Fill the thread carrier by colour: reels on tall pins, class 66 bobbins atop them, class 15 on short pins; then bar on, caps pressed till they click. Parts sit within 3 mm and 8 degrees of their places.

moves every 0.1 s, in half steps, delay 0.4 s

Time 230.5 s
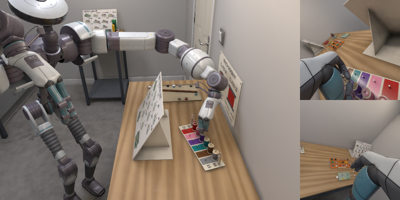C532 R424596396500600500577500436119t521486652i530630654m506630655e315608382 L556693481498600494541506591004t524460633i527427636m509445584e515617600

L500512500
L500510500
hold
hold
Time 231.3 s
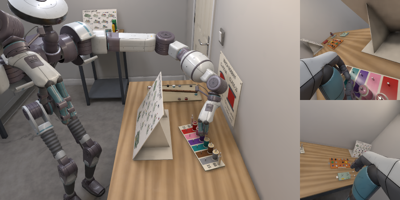C532 R424596396500600500577500436119t521486652i530630654m506630655e315608382 L556698481498600494541506591004t524460633i527427636m509445584e515619599

Lt500502500i500498500
Lt500503500i499495500m500501504
Lt500502500m500501506
Lt500501500m500500507
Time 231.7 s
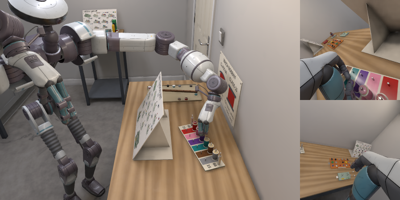C532 R424596396500600500577500436119t521486652i530630654m506630655e315608382 L556697481498600494541506591004t524460633i527427636m509445584e515619599

L500498500t500499500m500500505
L500486500t500499500m500500503
L499470504500498500500m500500502e501480510
L498464523500490500500
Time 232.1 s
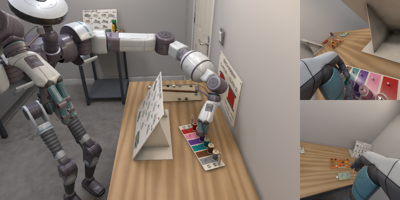C532 R424596396500600500577500436119t521486652i530630654m506630655e315608382 L556697481498600494541506591009t524463633i526422636m509446589e515619599

L498466544500482500500
L500478560500476500500
L501490570500472500500
L502502574500472500500e475482584
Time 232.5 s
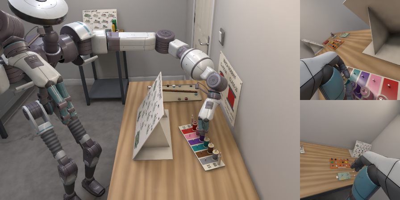C532 R424596395500600500577500436119t521486652i530630654m506630655e315608382 L556692483498600495538506592008t524462633i526421636m509446592e515616603

L501504572498472501500
L503504570498472501500
L502508574501472502500
L504506574501472502500
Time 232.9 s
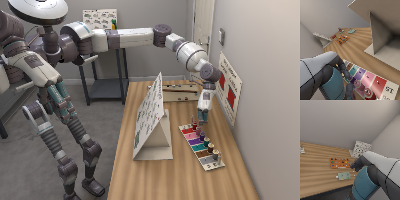C532 R424596396500600500577500436119t521486652i530630654m506630655e315608382 L557690498500600495519505598008t524462633i526421636m509446592e510612621

L504506574500472500500
L504506574500472500500
L505506573500472500500
L505506573500472500500
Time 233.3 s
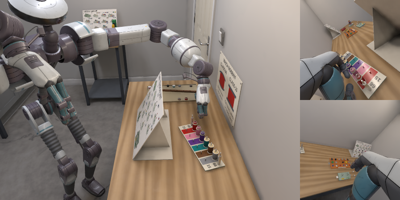C532 R424596396500600500577500436119t521486652i530630654m506630655e315608382 L557691514500600494497506600008t524462633i526421636m509446592e504610637

L505506573500472500500
L506506575500472500500
L506506575500472500500
L508506575502474499500
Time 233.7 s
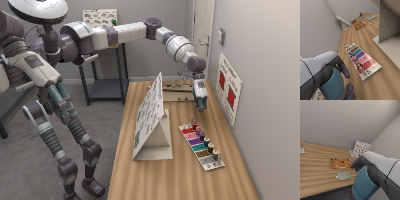C532 R424596396500600500577500436119t521486652i530630654m506630655e315608382 L559692530502600494476506597008t524462633i526421636m509446592e495610651

L508506575502474499500
L508504575500472500500
L508504575500472500500
L510504574500472500500
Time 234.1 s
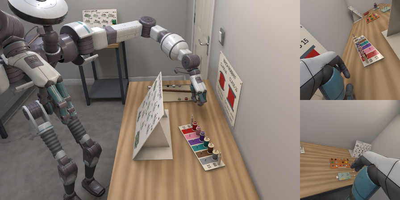C532 R424596396500600500577500436119t521486652i530630654m506630655e315608382 L560693547503600494456506590008t524462633i526421636m509446592e486610663

L510506574500472500500e458506534
L510506576502474499500e458508534
L510506576502474499500e458506530
L512506575500472500500e462502527
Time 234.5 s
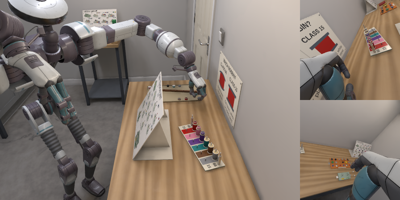C532 R424596396500600500577500436119t521486652i530630654m506630655e315608382 L562694563504600495438506578008t524462633i526421636m509446592e476610672

L512510575500472500500e465502522
L512516573500474500500e470504519
L513520569502476499500e474502518
L511530555502482499500e484504509
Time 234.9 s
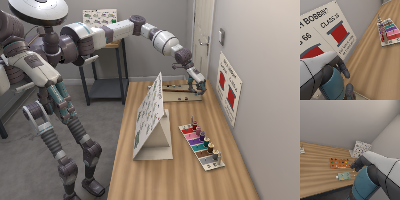C532 R424596396501600500577500436119t521486652i530630654m506630655e316608382 L565696580505600496423506563008t524462633i526421636m509446592e468611679

L507538540500486500500
L504536522500492500500
L502530508
L500524500
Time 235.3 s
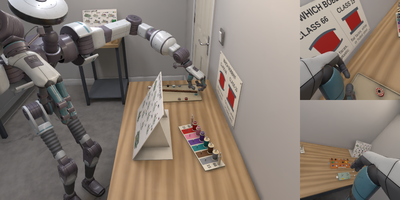C532 R424596396500600500577500436119t521486652i530630654m506630655e315608382 L567699593505600497414506550008t524462633i526421636m509446592e463612683

L500520500
L500514500
L500508500
L500504500
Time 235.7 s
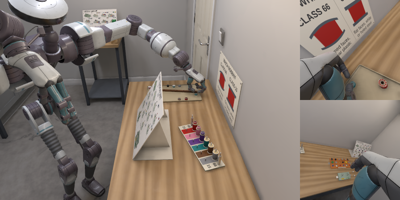C532 R424596396500600500577500436119t521486652i530630654m506630655e315608382 L568707597505600497411506546008t524462633i526421636m509446592e463612683

hold
hold
Lt500498500i501504499
L499502498t500496500i501506499
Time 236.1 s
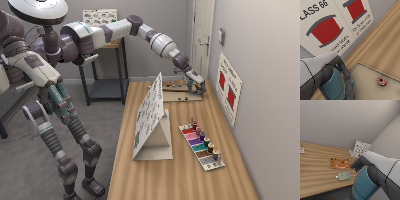C532 R424596396500600500577500436119t521486652i530630654m506630655e315608382 L568710597505600497411506546008t524462633i526421636m509446592e464612682

hold
Lt500497500i500505500
Lt500500499i500501500
Lt500499499i500502499m500500497
L500496500m500501496
L502480499t501497499i501503499
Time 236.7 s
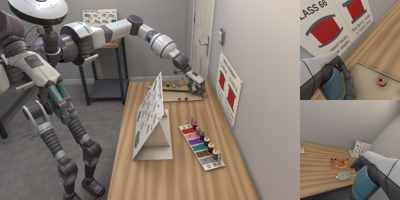C532 R424596396500600500577500436119t521486652i530630654m506630655e315608382 L568710597505600497411506546003t524459633i527426635m509446592e464612682

L502464485m500500496
L502456456m500500496
L505460428t500497499i500503499m500500496
L506470407m500499497
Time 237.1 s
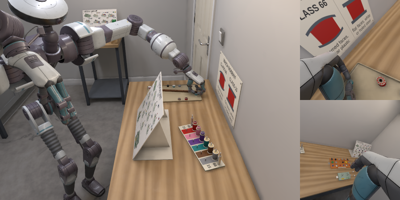C532 R424596396500600500577500436119t521486652i530630654m506630655e315608382 L568709597505600497411506546003t524460633i527426635m509446589e463612682

L505480397m500499498
L503486396
L501488396
L501486398
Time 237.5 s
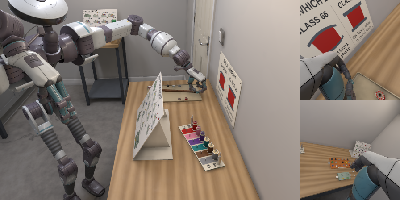C532 R424596396500600500577500436119t521486652i530630654m506630655e315608382 L569700586505600497411506546003t524460633i527426636m509446585e469611678

L499488399
L499490397e559494436
L498488395e560486430
L499486397e555486429
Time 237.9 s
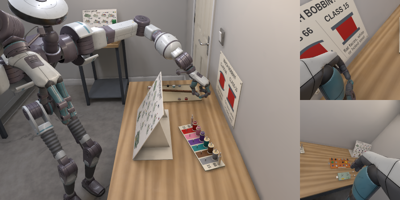C532 R424596396500600500577500436119t521486652i530630654m506630655e315608382 L569697566505600497411506546003t524460633i527427636m509445584e479611670

L495486398e551492428
L492486396
L492486396
L491488399
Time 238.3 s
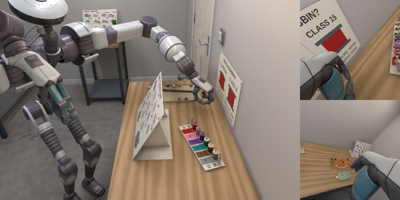C532 R424596396500600500577500436119t521486652i530630654m506630655e316608382 L569694540505600497411506546003t524460633i527427636m509445583e495608652

L491484399
L489484397e538490411
L489484397e533488414
L485484398e530492411
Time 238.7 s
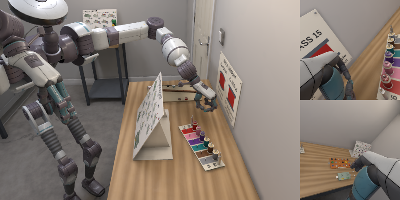C532 R424596396500600500577500436119t521486652i530630654m506630655e316608382 L567692520505600497411506546003t524460633i527427636m509445583e502608639

L483488401e526496412
L482490403e521494411
L483498415
L485518438501500498500
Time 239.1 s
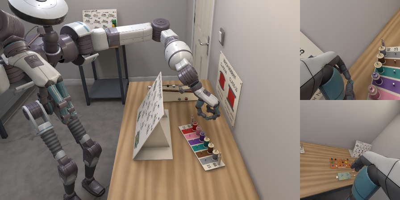C532 R424596396500600500577500436119t521486652i530630654m506630655e315608382 L565688498505600497411506546003t524460633i527427636m509445583e510606621

L488532464
L495524483
L499518496
L500510500498500501500
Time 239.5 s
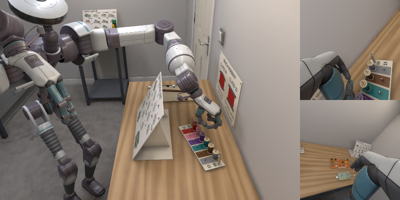C532 R424596396500600500577500436119t521486652i530630654m506630655e315608382 L561687475505600497411506546003t524460633i527427636m509445583e515606599

hold
L500498500
hold
L498500501
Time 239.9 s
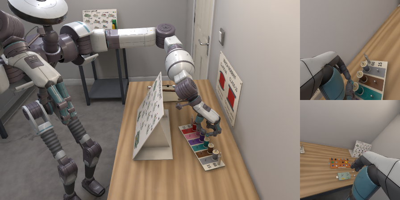C532 R424596396500600500577500436119t521486652i530630654m506630655e315608382 L560692472506600498411506546003t524460633i527427636m509445583e516608597

L498502499
L498504499
L498506501
L500510500
L500512500
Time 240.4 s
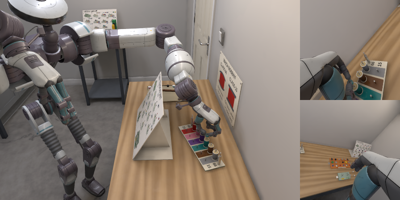C532 R424596396500600500577500436119t521486652i530630654m506630655e315608382 L559692472505600497411506546003t524460633i527427636m509445583e516608597

L500512500
L500512500
L500512500
L500512500
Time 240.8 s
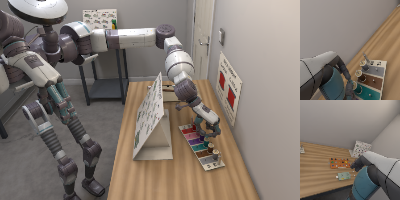C532 R424596396500600500577500436119t521486652i530630654m506630655e315608382 L559694472505600497411506546003t524460633i527427636m509445583e516609596

L500510500
L500506500e501496498
hold
hold
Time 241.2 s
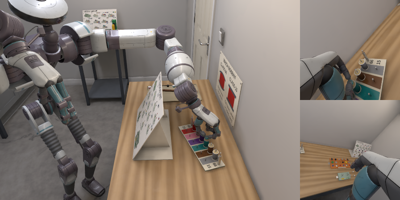C532 R424596396500600500577500436119t521486652i530630654m506630655e315608382 L559696472505600497411506546003t524459633i527426636m509445583e516611596

hold
Lt501498500
Lt500499500i500501500
Lt500501500i500499500
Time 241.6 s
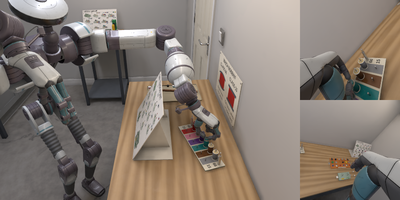C532 R424596396500600500577500436119t521486652i530630654m506630655e316608382 L559697472505600497411506546003t524459633i527426636m509445583e516610596

hold
Lt500502500i500498500
Lt500503500i499495500m500500504
Lt500502500m500500506
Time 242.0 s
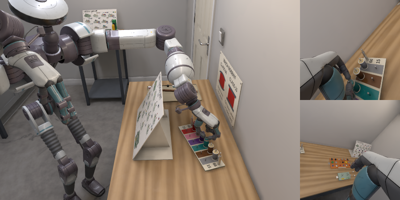C532 R424596396500600500577500436119t521486652i530630654m506630655e316608382 L559697472505600497411506546003t524460633i527427636m509445583e516610596

Lt500501500m500500507
L500498500m500500505
L500484500m500500503
L502470508i500501500m500500502
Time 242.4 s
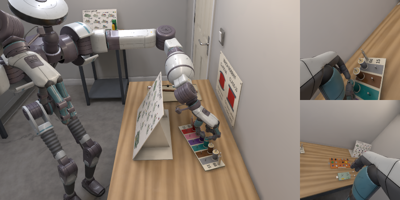C532 R424596396500600500577500436119t521486652i530630654m506630655e316608382 L559697472505600497411506546007t524462633i526423636m509445585e516610596

L509466535
L516470566e490482561
L520480590e483486583
L521492600e480494586
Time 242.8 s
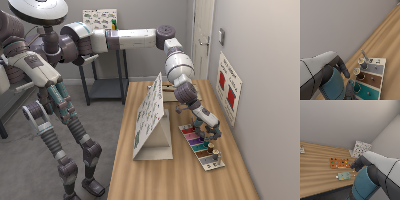C532 R424596396500600500577500436119t521486652i530630654m506630655e316608382 L559695472505600497411506546009t524462633i526421636m509446592e516609597

L520502604e474502594
L517500601e472502586
L513504602e467502586
L511508603e464502587
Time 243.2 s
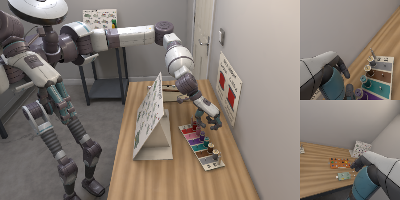C532 R424596396500600500577500436119t521486652i530630654m506630655e315608382 L563690487506600497411506546008t524462633i526422636m509446592e513606614

L510508603
L506510604
L503504603
L499508604
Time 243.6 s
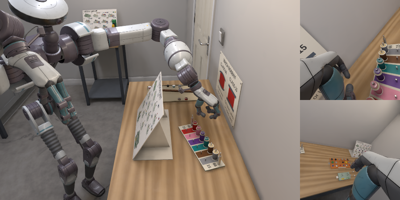C532 R424596396501600500577500436119t521486652i530630654m506630655e315608382 L567690510506600497411506546008t524462633i526422636m509446592e505607633

L495508603
L489510603
L482510602
L477510599
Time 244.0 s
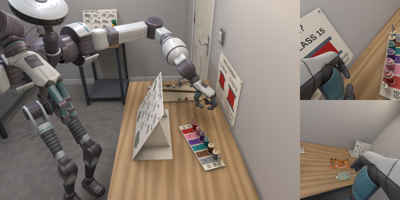C532 R424596396501600500577500436119t521486652i530630654m506630655e316608382 L568692533506600497411506546008t524462633i526422636m509446592e495609651

L469508598
L459508594
L447510587
Re500502500 L438510577e417508560
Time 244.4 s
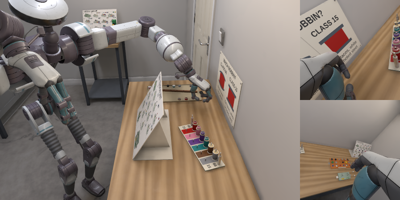C532 R424596396501600500577500436119t521486652i530630654m506630655e316608382 L565694555506600497411506546008t524462633i526422636m509446592e481611668

L428514563e419514551
L423520546
L435534526
L453540509
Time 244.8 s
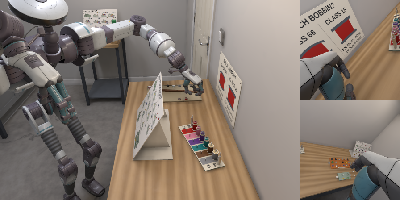C532 R424596396501600500577500436119t521486652i530630654m506630655e316608382 L555696575506600497411506546008t524462633i526422636m509446592e463612682

L477538500
L494532500
L500524500
L500518500
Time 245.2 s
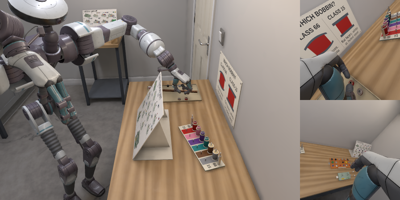C532 R424596396501600500577500436119t521486652i530630654m506630655e316608382 L542700584506600497411507546008t524462633i526422636m509446592e453613689

L498514501
L500510500
hold
hold
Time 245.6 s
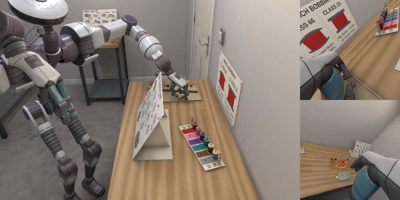C532 R424596396500600500577500436119t521486652i530630654m506630655e316608382 L539708584505600497411506546008t524462633i526422636m509446592e454613688

L500500500
hold
Lt500499500i500502500
Lt501495500i501506500
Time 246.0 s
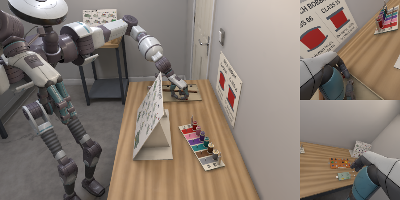C532 R424596396500600500577500436119t521486652i530630654m506630655e316608382 L539710584505600497411506546008t524462633i526422636m509446592e454613688

hold
Lt500496500i501506500
L500500500t500500499i500502498
Lt500499499i500503498m500500497
L500500500t500499498i500502498m500501496
L500484500t500497499i500503499
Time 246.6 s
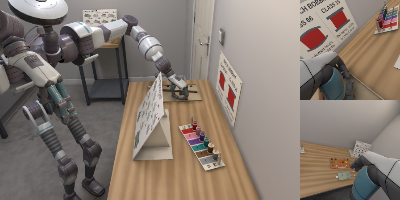C532 R424596396500600500577500436119t521486652i530630654m506630655e316608382 L539710584505600497411506546003t524459634i527426636m509446592e454613688

L504466499m500500496e487504506
L524450496m500500496e500504500
L546442487e518500491
L566450469m500500497
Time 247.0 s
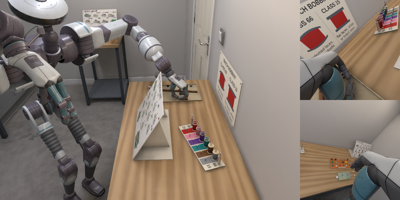C532 R424596396500600500577500436119t521486652i530630654m506630655e316608382 L539709584505600497411506546003t524460633i527427635m509446589e454613688

L578464452
L575474434
L566480422
L553482413
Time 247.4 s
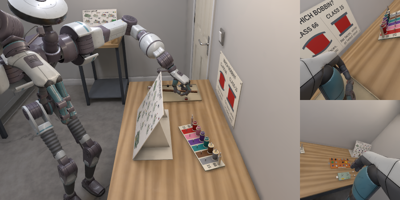C532 R424596396500600500577500436119t521486652i530630654m506630655e316608382 L545698582505600497411506546003t524460633i527427636m509446585e458613686

L543484407
L535484401
L528486399
L522488397e565488426
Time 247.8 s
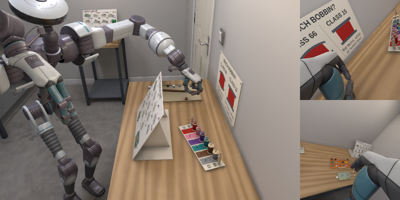C532 R424596396500600500577500436119t521486652i530630654m506630655e316608382 L559693569505600497411505546003t524460633i527427636m509446584e472611676

L516488398e561486421
L511486395e556484423
L507488397
L503490396
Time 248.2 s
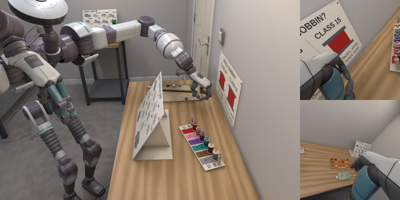C532 R424596396500600500577500436119t521486652i530630654m506630655e316608382 L567690548505600497411505546003t524460633i527427636m509446584e488610661

L501490396
L496492395
L494490394e537490409
L492492396e532490412
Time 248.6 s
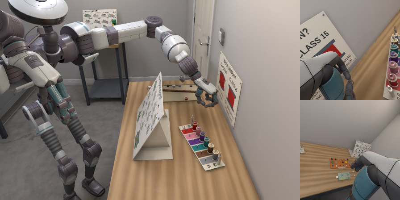C532 R424596396500600500577500436119t521486652i530630654m506630655e316608382 L570687522505600498411506546003t524460633i527427636m509446584e503606638

L490494395e528494412
L486500396e525500408
L486498396e520498407
L483506401t501496498m500499499e515500411
